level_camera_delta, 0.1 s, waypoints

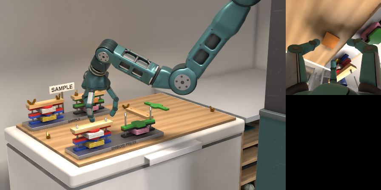R -162 521 1590, 2 100 0, 68 -1 -73, 82, tips 0 -49 153, 43 25 152, -43 25 152. Base. Camera 618, 0 27 96, 100 1 0

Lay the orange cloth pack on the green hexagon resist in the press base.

R489544501500500502501t500500500i500500500m500500500 B501500500
